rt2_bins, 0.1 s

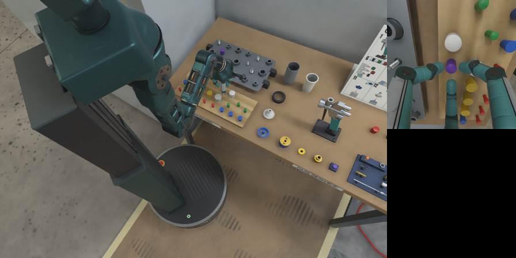R 383 135 42, 0 -1 -100, -100 -2 0, 29, tips 0 -23 152, 20 12 152, -20 11 152. Base. Camera 44 -425 981, 11 43 -90, 86 -49 -13

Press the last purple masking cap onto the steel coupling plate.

0 128 128 124 128 128 128 204 128 128 128 128 128 128 128 128 128 128 128 128
